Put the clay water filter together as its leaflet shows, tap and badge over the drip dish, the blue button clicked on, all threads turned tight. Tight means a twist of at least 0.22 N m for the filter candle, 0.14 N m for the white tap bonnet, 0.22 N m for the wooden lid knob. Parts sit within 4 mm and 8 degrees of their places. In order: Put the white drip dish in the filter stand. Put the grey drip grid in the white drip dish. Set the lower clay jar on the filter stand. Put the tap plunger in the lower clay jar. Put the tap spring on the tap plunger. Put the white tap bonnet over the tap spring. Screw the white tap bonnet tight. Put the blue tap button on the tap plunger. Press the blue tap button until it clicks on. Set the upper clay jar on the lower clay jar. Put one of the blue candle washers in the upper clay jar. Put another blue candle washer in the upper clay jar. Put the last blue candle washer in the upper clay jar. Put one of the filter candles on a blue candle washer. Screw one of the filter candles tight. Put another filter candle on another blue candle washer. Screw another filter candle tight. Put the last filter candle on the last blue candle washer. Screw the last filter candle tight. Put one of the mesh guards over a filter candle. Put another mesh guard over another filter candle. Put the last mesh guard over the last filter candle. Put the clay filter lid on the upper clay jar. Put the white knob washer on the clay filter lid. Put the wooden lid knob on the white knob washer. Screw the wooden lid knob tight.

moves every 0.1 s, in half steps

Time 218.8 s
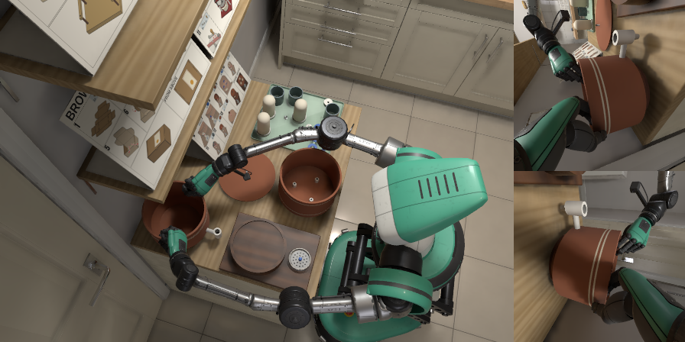C564 R438851412423557528466500406002t516539624i523557625m509557625r490542556l478541551e562823446 L420851363423558528466500406003t515458624i524441625m506441625r490460559l479460553e525838306

L501498499
R501498499 Lr499499498l500499498
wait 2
R503474500 L504472499r500498499l500499499
R504448499 L508446497
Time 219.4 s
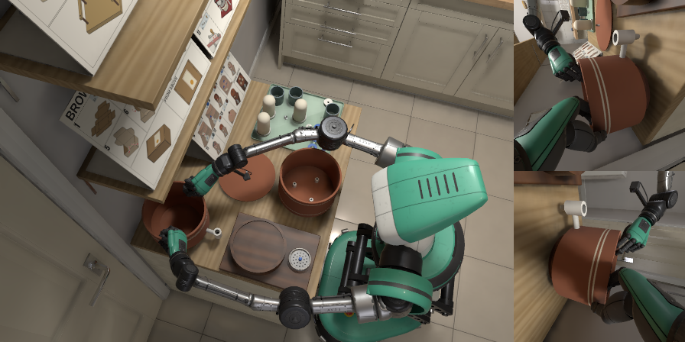C564 R438850411423558528466500406002t517539624i524557625m510557625r490543556l478541551e562823446 L420850362424558528466500406003t516458624i524441625m506441625r490458556l478459551e525838306

R517416494 L521414493
R541400487m495483491 L542400486500498503500e504486456
R568406480500498503500 L569404479501498501500
R582426474500498500500e540446551 L585424474501498501500
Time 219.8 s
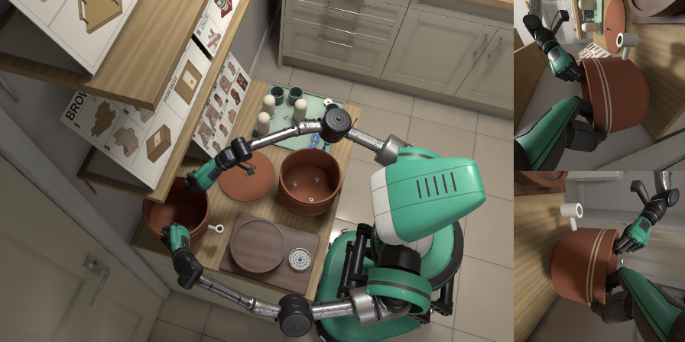C564 R444834409422557527467500406003t517539624i524557625m507557625r490543556l478541551e565815451 L427834360423558527467500406003t516458624i525441625m506441625r490457556l478458550e526836298

R590454472m498484492e545454554 L595452470
R593472469e548460551 L598472467t502472485i496516493
R598482467e547468547 L600482467
R600488467499498501500e547476544 L603488467503498500500
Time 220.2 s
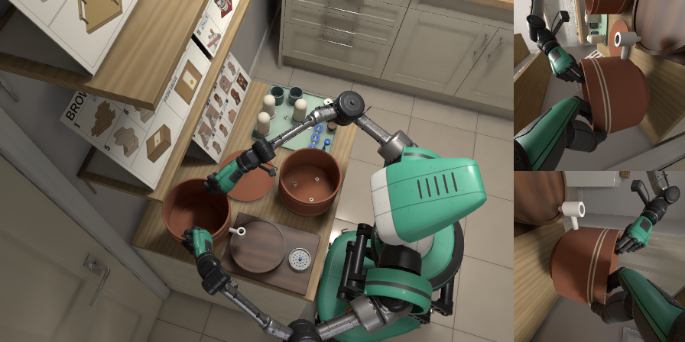C564 R462829403422557527467500405003t516539624i523557625m507557626r490543556l478541551e575806462 L445828354422557526468499405003t516458624i523441625m506441625r490457556l478458550e532842281

R602492466e542480537 L605490466
R602492466e542484534 L605490466
R600494465e537488528 L605492466
R599496466e533492524 L600494467
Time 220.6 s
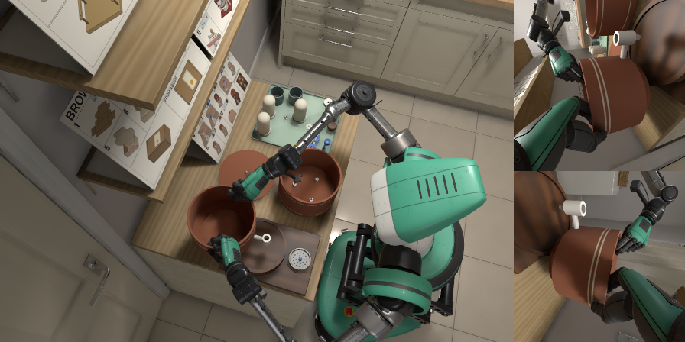C564 R482829397422557526468500405003t516539624i523557625m507557626r490543556l478541551e583804469 L465829347422557525469500405003t516459624i523441625m506441625r490457556l478458550e543845265

R599492466499498499500e531490520 L599490466
R599496466e528492517 L600496467501500499500
R588496469e523492514 L592496470501498499500e581452428
R574498475e517494508 L576498474e586430433
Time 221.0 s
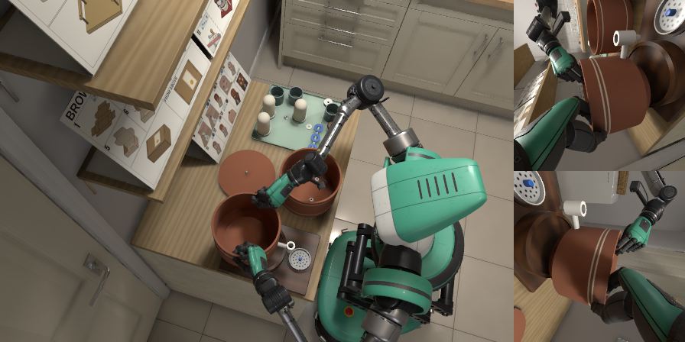C564 R500829391422557525469500405003t516539624i523557625m507557626r490543556l478541551e590802473 L484829341422557525470500405003t515459624i523442625m506441625r490457556l478458550e558839250

R551502483500500500500e510498504 L554500483e578416450
R531506489e503502503 L534504491500500500500
R514504494e500500500 L518502496
R507500496
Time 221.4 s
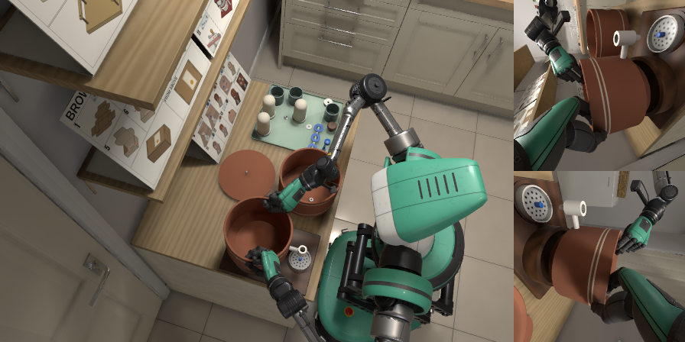C564 R508831388422557525469500405003t516539624i523556625m507557626r490543556l478541551e591802474 L492830338422558524470500405003t515459624i523442625m506441624r490457556l478458550e570825242

Rt501530485i498488495 L504494499t502471485m500513494
L504494499
hold
hold
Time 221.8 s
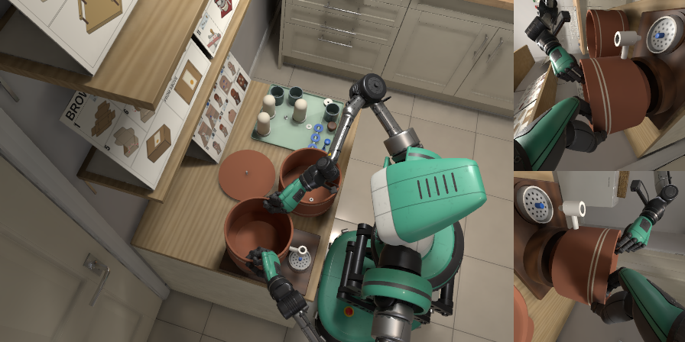C564 R508831388422557525469500405003t516539624i524557625m507557626r490543556l478541551e591802474 L492831338422558524470500405002t516459624i523442625m508441625r490457556l478458550e571823242

hold
hold
hold
R503494497 L504494499
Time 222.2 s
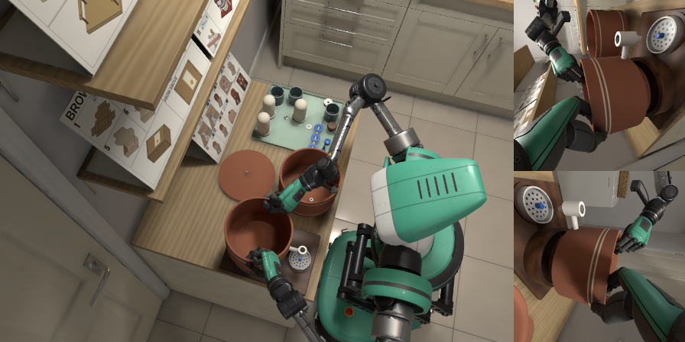C564 R508831388422558525469500405003t516539624i524557625m507557626r490543556l478541551e591802474 L492831338422558524470500405002t516459624i523442625m508441625r490457556l478458550e571823242

R504494496503500500500 L504498496503500500500
R506496494 L504500496
R504500496 L503502497503500500500
R503504497 L504504499
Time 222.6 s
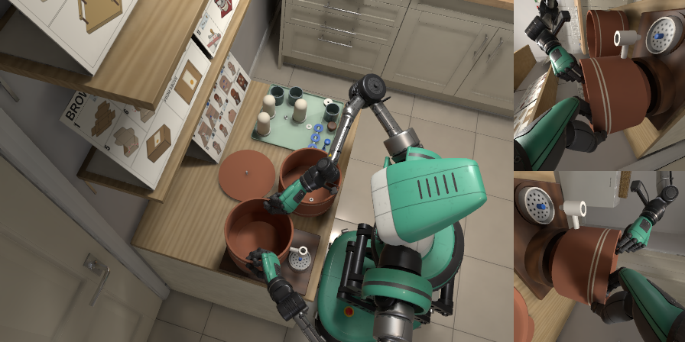C564 R508832388422557526469501405003t516539624i524557625m507557626r490543556l478541551e591802474 L492832338422558525470501405002t516459624i523442625m508441625r490457556l478458550e573820241

R501506499 L503506500
R503506500 L506506500
R504506499 L506506500
R504506499 L506504500
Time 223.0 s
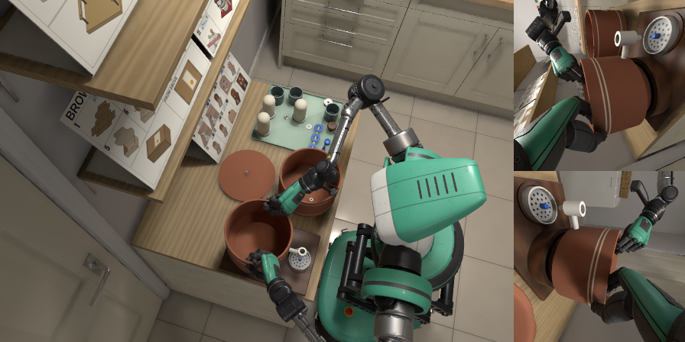C564 R508834388422557526470501405003t516539624i524557625m507557626r490543556l478541551e590803474 L492834338423558526470502405002t516459624i523442625m508441625r490457556l478458550e575818241

R504506499 L506504500
R504506499 L506506500t501471486i498515494
R504506499 L506506500
R504504499 L504506501
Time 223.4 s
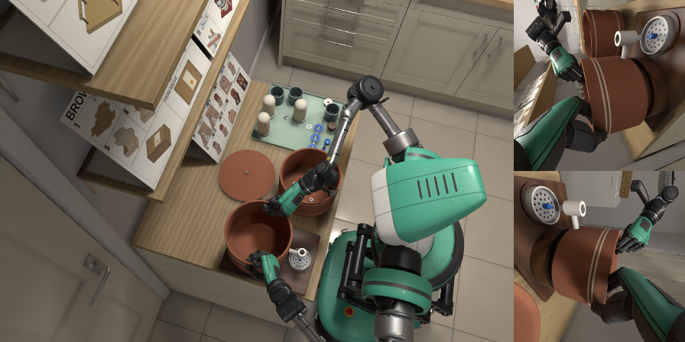C564 R508837388422557526469501405003t516539624i524557625m507557626r490543556l478541551e589804474 L492837338422558525470501405003t516459624i524442625m508441625r490457556l478458550e575817241

R504506499 L504506501
R504504499 L504504501
hold
L503504500
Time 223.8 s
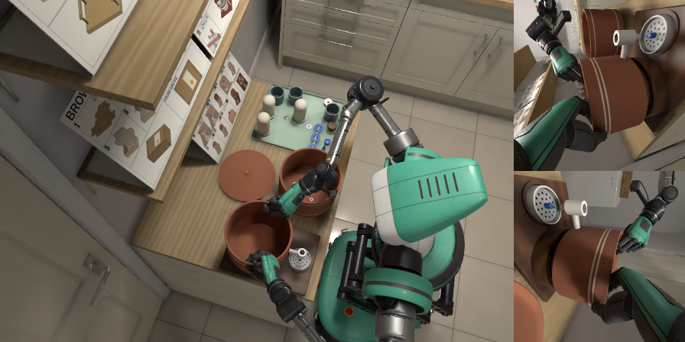C564 R508837388422557526470501405003t515539624i524556625m506557626r490543556l478541551e589805474 L492837338422557526470502405002t515459624i524442625m508442625r490457556l478458550e575817241

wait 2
R501496499500500500500 L501494499500500500500
hold
R501496499 L501496499
hold
R504494499 L504494499
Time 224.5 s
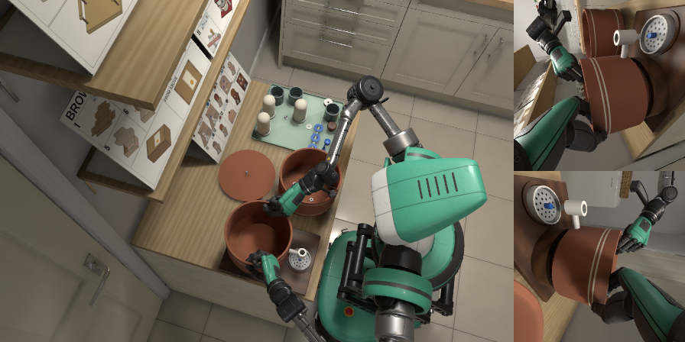C564 R508837388422557525470501405003t516539624i524557625m507557626r490543556l478541551e589805474 L492837338422557525470502405002t516459624i524442625m508441625r490457556l478458550e576817241

hold
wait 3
R501502499t500516494i499494498m499492496 L503504500t500485494i498507498m498507497
R501506499500498500500t499500500i500499500m500499500 L501508501t499500500i500501500m500501500
R501506499501500499500t500499500i500501500m500501500 L503506500499500499500t500501500i500499500m500499500
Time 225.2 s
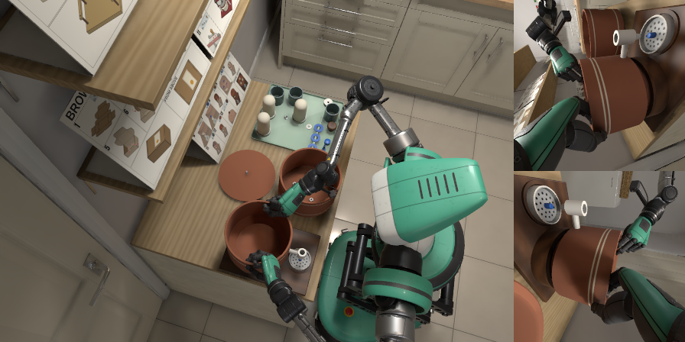C564 R508837387421556525470501405004t515537625i524557625m506557626r490543556l478541551e589805474 L492837338422557526470502405004t515460624i524441625m507441625r490457556l478458550e576817241

Rt500499500i500502500m500502500 L500506500t501501500i500498500m501498500
Rt501499500i500503500m500503500 Lt501501500i500498500m500498500
R500500500t501499499i500503500m500503500 L500500500t501502500i500497500m500497500
R500490500t501491499i500509500m500508500r500500503l500500502 L501490499t500511500i500491500m500492500r500502504l500501503
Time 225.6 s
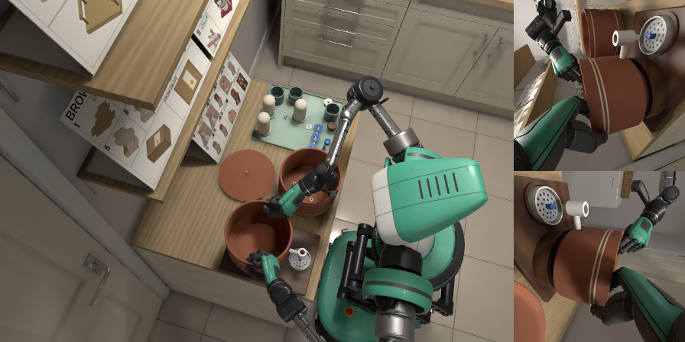C564 R508838387422557526470502405009t515535625i524559625m506559626r490543556l478541551e589805474 L492838338422558525470502405008t515462625i524439626m508439625r490457556l478458550e575818241

R500478500t500490499i500510500r500499504l500499503 L501480499i500490500m499494500r500501504
R501464499t500493500i500506500r500498507l501498506 L500466500i500494500m499498500r500502507l501502506
R503458500i500500501 L500460500i500501500m499501500l500501503
R500466500t500501500i500498500r500501503l500500503 L500472500i500504500r500500503
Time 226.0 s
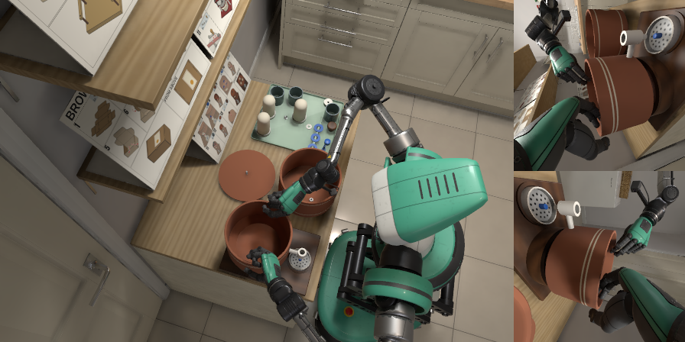C564 R508832387422557526470502405026t515526624i524568625m506567626r490541563l479539557e590803474 L492832338422558525470501405025t515472624i524430626m507434625r490459563l478460556e573820241

R499480501t500501500r500500502l500500502 L500488500r500500502l500500502
R500492500r500500502l500500502 Lr500500502
Rr500499502
R501498501 Lr500500502l501500502
Rr500499501
